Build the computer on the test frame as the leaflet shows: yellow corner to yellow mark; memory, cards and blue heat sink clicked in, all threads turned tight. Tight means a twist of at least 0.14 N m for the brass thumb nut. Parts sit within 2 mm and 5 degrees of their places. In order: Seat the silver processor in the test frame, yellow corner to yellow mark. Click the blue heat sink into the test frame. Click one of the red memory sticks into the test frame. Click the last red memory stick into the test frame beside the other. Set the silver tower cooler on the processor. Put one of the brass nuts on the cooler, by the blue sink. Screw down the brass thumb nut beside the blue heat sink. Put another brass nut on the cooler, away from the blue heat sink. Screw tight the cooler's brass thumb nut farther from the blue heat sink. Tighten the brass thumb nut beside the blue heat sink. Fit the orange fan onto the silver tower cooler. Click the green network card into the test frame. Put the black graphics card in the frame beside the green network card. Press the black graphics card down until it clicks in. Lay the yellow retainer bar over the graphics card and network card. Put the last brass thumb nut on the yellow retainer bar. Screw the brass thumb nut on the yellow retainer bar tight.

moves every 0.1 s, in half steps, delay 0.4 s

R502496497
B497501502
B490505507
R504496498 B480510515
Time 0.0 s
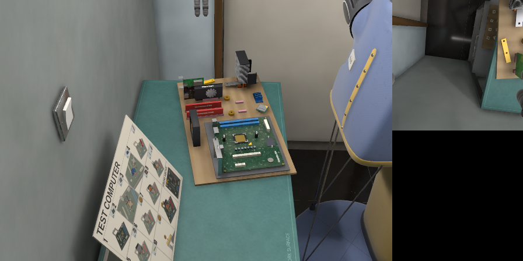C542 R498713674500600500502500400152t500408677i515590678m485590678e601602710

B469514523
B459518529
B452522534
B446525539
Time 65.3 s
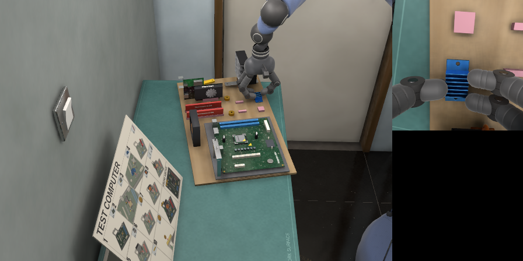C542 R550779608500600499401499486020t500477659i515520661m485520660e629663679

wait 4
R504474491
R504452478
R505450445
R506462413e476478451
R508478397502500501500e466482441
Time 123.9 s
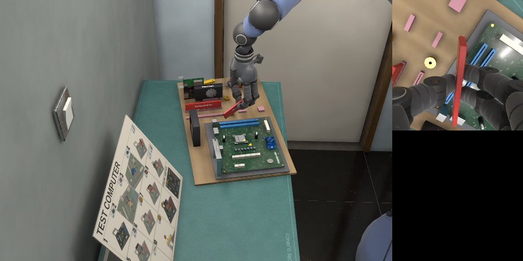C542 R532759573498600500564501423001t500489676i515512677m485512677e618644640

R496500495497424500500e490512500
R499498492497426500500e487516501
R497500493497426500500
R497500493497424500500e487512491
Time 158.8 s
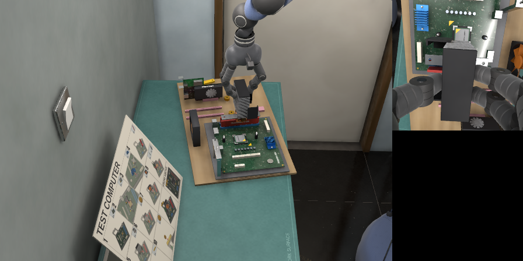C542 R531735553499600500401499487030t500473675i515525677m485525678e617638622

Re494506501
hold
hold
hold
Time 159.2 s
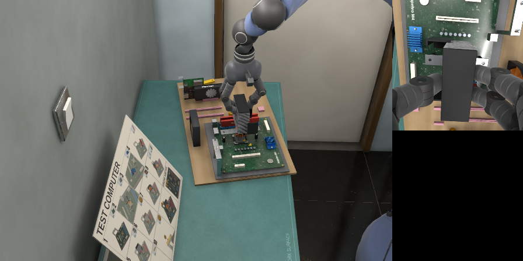C542 R530741546499600500401499487030t500473675i515525677m485525678e615641619

R503498500
R503502500
R503504500
R502506497
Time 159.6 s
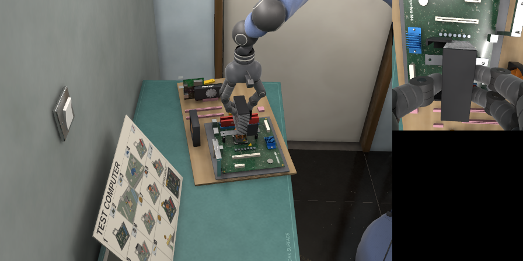C542 R530742546498600500401498486030t500473675i515525677m485525678e614641620

R502506497
R502508497
R501508498
R501506498
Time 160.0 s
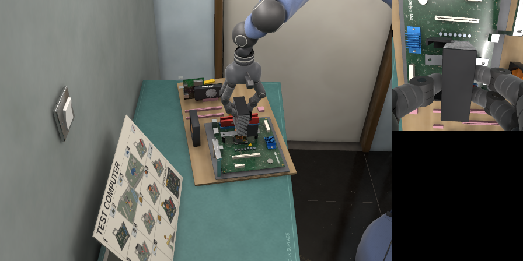C542 R530743546498600500401498486030t500473675i515525677m485525678e614642620

R501502498
hold
hold
R504500498t500516495i500487496m500486496
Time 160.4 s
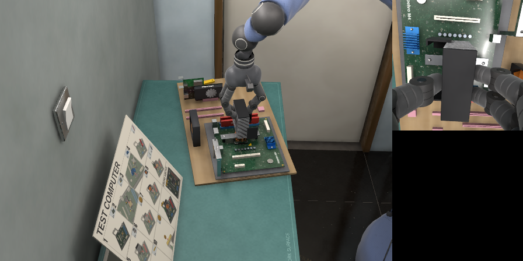C542 R530746546498600500401498486030t500473675i515525677m485525678e613643621

Rt500503499i500498499m500498499
Rt500499500i500501500m500501500
Rt500497500i500502500m500502500
R501500498t500497500i500503500m500503500
Rt500494500i500507500m500507500
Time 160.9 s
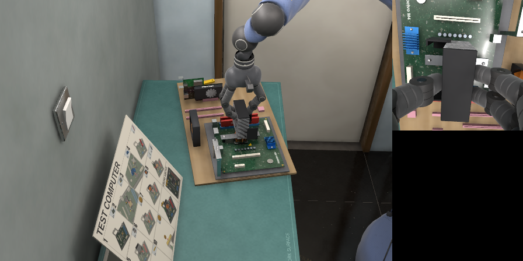C542 R530746546498600500401498486031t500472676i515526678m485526678e613643621

Rt500493500i500507500m500508500
Rt500495501m500506500
hold
hold
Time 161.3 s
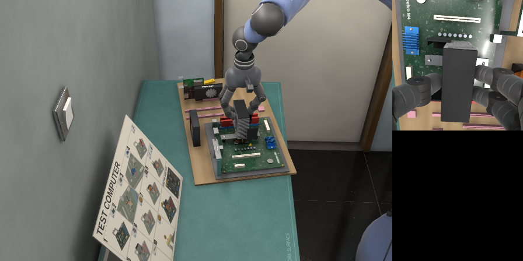C542 R530746546498600500401498486037t500469676i515529678m485528678e613643621

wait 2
R502472497t500507500i500494500m500493500
R504448498500496500500t500512500i500489500m500488500e515478486
R505430506500482500500i500489500e528464485
R506432519502466501500t500503499i500498499m500498499e531462491
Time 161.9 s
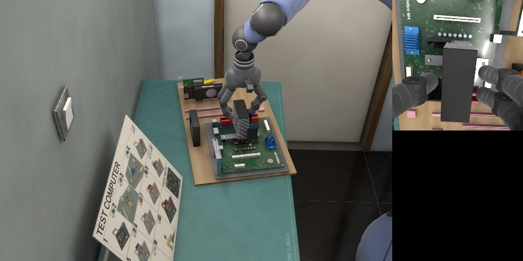C542 R530746546498600500401498486049t500463677i515535678m485535678e613643621

R499458536502452501500t500502500i500498500m500497500e526472504
R495490548502442501500t500503500i500499500m500498500e519482514
R491510553502438501500t500507498i500495499m500495499e515490521
R491514553502436501500t500501500i500498500m500499500e514492522
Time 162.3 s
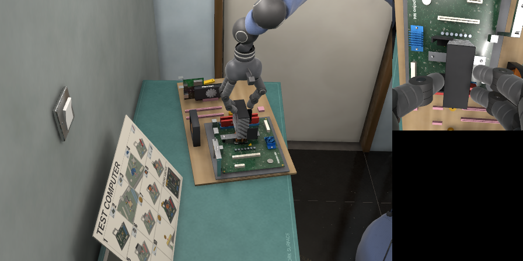C542 R531736547498600500403498478029t500474677i515525678m485525678e618636619

R494514553502436501500t500501500m500498500e511496525
R494512553500436503500t500497501i500500501m500501501e501512540
R493514554500438503500e500516542
R493516554500438503500e498518540
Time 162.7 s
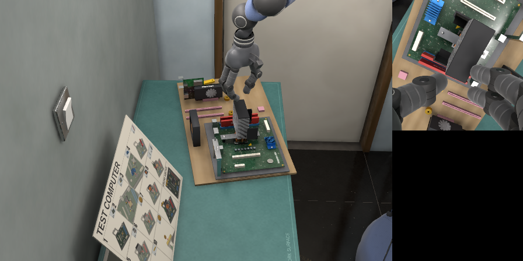C542 R529734557498600500421498439022t500478675i515523677m485523677e623632623

R493514551500436503500e497520542
R493518551500438503500e492528546
R493536547502444501500e484538546
R495558541502452501500e480544542
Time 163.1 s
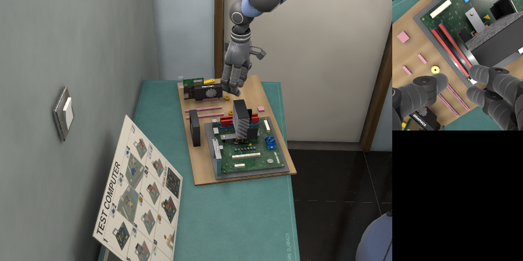C542 R528737568497600499452497412024t500476676i515523678m485523678e624634630

R496578526502464501500e469560547
R498588516500478503500e467566543
R501584506e470556528
R502570501500498500500e477542515
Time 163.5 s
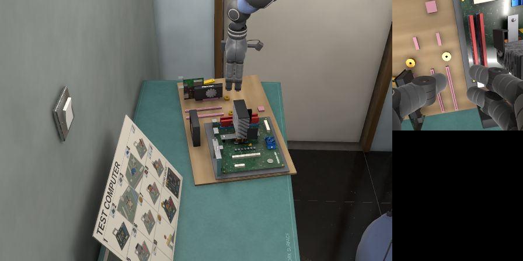C542 R526743579496600497495497400025t500476676i515523678m485523678e623638640

R504548498
R504532498
R501514498
hold
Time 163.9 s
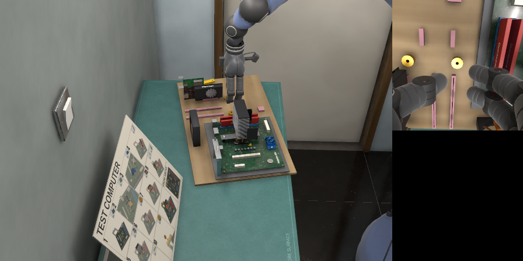C542 R525761584496600497513497401025t500476676i515523678m485523678e618650648

hold
hold
R501518498e487530515
R501538498499498502500e477554525
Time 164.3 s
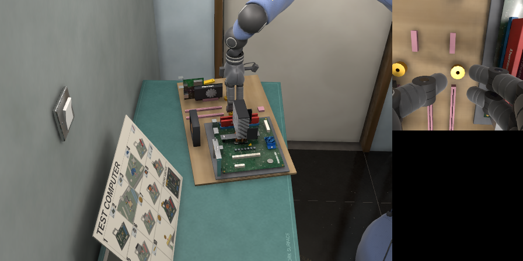C542 R525769584496600497513497401025t500476676i515523678m485523678e615654649

R501544498
R503530500500500500500
R505512496
hold
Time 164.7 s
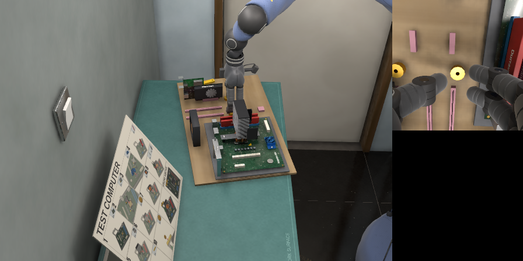C542 R525773584496600496514497401025t500476676i515523678m485523678e613659652

hold
Rt500500501
Rt500503501i500496500m500495500
R501500498t500504501i500495500
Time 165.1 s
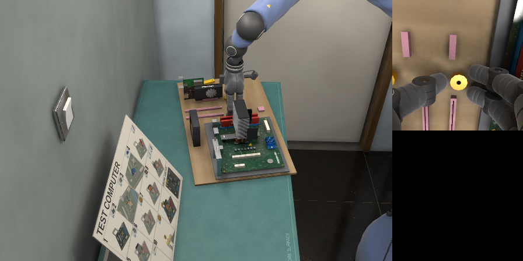C542 R525777584496600496514497401025t500475676i515523678m485523678e612662653

Rt500505500m500495500
Rt500506500i500495500m500494500
Rt500506500i500495500m500495500
R502502497t500506500i500495500m500494500
Rt500502499i500499499m500499499
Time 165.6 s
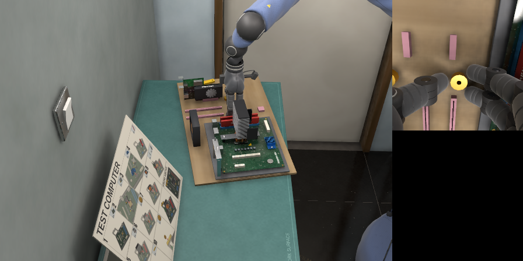C542 R525777584496600496514497401018t500478677i515519678m485519678e612662653

Rt500505497i500497498m500497498
Rt500509496i500494497m500495497
Rt500511496i500493498m500493498
Ri500493498m500494498
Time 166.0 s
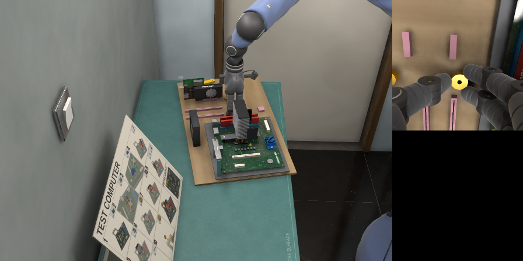C542 R525777584496600497514497401012t500481678i515516679m485515679e612662653

Rt500509497
Ri500492497
hold
hold
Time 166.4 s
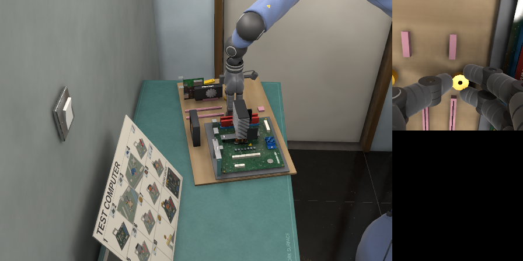C542 R525777584496600496514497401010t500483676i515516678m485514678e612662653

R505476496
R512450497499502502500
R534430490497506500500
R559426486496510499500
R578438480493512500500e544476544
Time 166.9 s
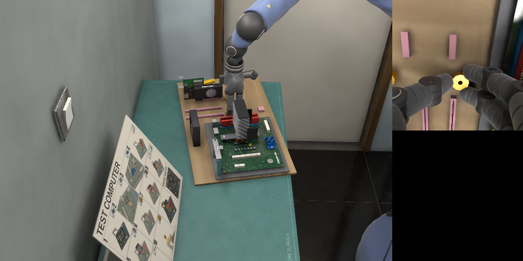C542 R525777584496600496514497401009t500483676i515516678m485514678e613661653

R588454474490516500500e544486552
R584460459490518500500
R570460444490520500500
R543462423490520500500
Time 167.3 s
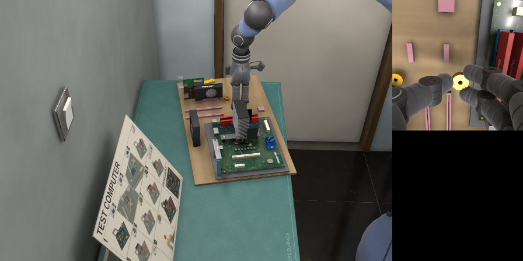C542 R533763582495600494509495401009t500483676i515516678m485514678e621655660

R518468410490520500500e483498476
R497490404490518500500e468506462
R487516412492514501500e459520461
R482540436494508501500e458532470
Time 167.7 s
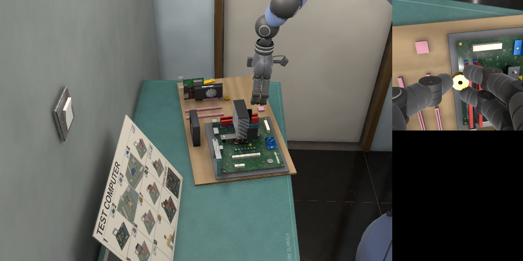C542 R548756574492599489497488401009t500483676i515516678m485514678e626654666

R485552459497504500500e462536480
R488546479e473532493
R494530488e484524498
R499512494499500502500e492514501
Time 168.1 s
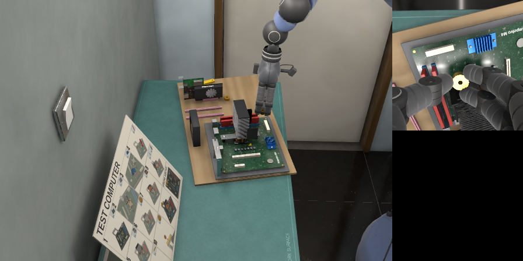C542 R548755554489598483484482403009t500483676i515516678m485514678e618655656

R502502497
hold
R501498498
hold
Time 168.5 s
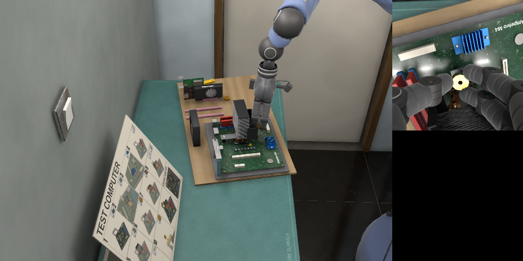C542 R546764550489598483483481403009t500483676i515516678m485514678e615660655

hold
R498502499
R496506499
R497504498
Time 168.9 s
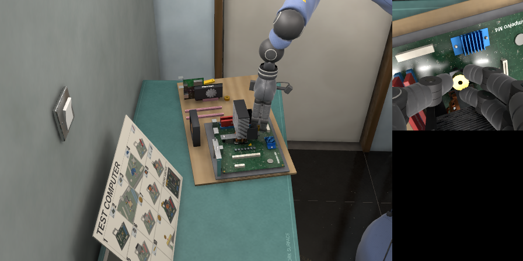C542 R546764549489598482483480403009t500483676i515516678m485514678e614660655

hold
hold
hold
R501498498500502500500
